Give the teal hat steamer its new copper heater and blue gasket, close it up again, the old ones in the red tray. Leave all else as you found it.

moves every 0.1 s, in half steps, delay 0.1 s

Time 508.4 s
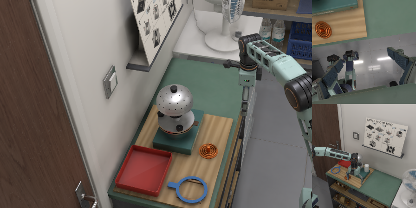C544 R564797552501600500521500598138e588708469

hold
R500496500
R500488500e500488500
R500476500e500476500
R500466500e500466500
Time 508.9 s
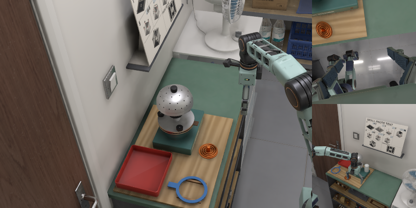C544 R564795552501600500521500598138e588707469

R500458500e500460500
R500448500e501456498
R500450500e501458498
R500456500e500460500
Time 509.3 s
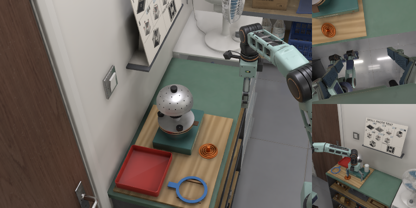C544 R564785552501600500521500598138e588699469

R500464500e499462502
R500464500e500462500
R500464500e500460500
R500462500e500460500
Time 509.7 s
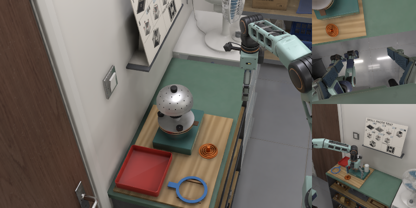C544 R564776552501600500521500598138e588690469

R500460500e500458500
R500458500e500458500
R500458500e500458500
R500460500e500458500
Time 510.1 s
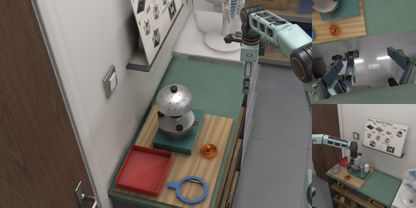C544 R564767552501600500521500598138e588681469

R500460500e500458500
R500458500e500458500
R500458500e500458500
R500458500e500458500
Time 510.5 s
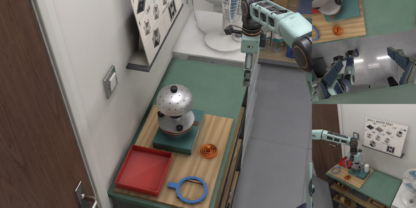C544 R564758552501600500521500598138e588672469

R500464500e500460500
R500474500e499462502
R500486500e497476500
hold
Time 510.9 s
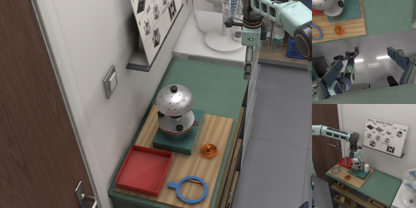C544 R564751552501600499521500598138e588663469

hold
hold
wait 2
B500499500
B502496500
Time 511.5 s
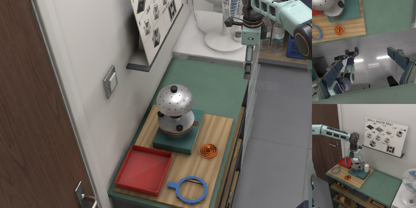C544 R564751552501600500521500598138e587662469

B504490500
R499500502 B505483500
B507478500
B509474500
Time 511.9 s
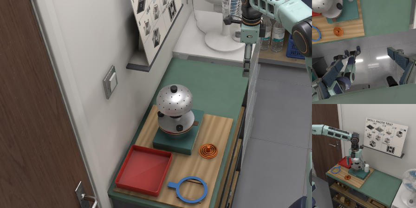C544 R564751556501600500521500598138e587662474

B510470500
B511467499
B512465499
B512465500
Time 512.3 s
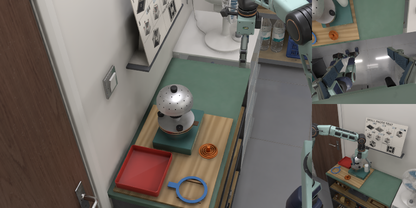C544 R562751570501600500521500598138e586662487

B512466500
B511467500
B510469500
B509473500
